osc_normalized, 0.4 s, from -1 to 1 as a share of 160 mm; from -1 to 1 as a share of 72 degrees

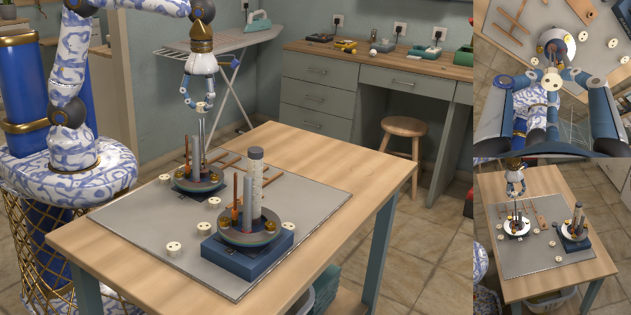R 427 195 1103, 0 -1 -100, 15 -99 1, 32, tips 0 -24 146, 20 11 146, -21 12 146. Base. Camera 1227 -717 1538, -53 72 -45, 80 60 1

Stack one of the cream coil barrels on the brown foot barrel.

[-0.001, -0.004, -0.051, 0.000, 0.000, 0.000, 0.77, 0.000, 0.000, 0.000, 0.000, 0.000, 0.000, 0.000, 0.000, 0.000, 0.000, 0.000, 0.000]
